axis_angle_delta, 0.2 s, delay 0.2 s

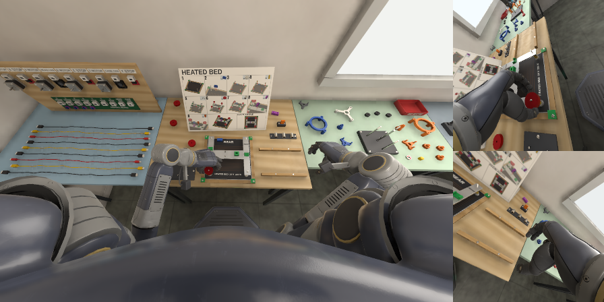R 321 -340 153, 0 0 -100, 100 0 0, 67, tips 15 5 124, 24 87 125, 6 88 125, -10 40 66, -21 40 59. L 322 72 62, 1 0 -100, -34 94 0, 44, tips 15 -16 125, 24 -76 125, 6 -76 125, -10 -41 65, -22 -39 60. Base. Head 0 63. Camera 95 0 685, 45 0 -89, 0 -100 0

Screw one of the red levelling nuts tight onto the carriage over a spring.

right position: 0.0 0.0 0.0; gripper: 6.7; thumb: 0.0 0.0 0.0; index: 0.0 0.0 0.0; middle: 0.0 0.0 0.0; ring: 0.0 0.0 0.0; little: 0.0 0.0 0.0
left position: 0.9 -0.2 -0.1; rotation: -0.67 0.74 0.08 0.1; gripper: 3.1; thumb: 0.4 -0.7 -0.1; index: 0.0 0.1 0.0; middle: 0.0 0.1 0.0; ring: 0.0 0.0 0.0; little: 0.0 0.0 -0.1
base: 0.0 0.0 0.0
head: 0.1 -0.1
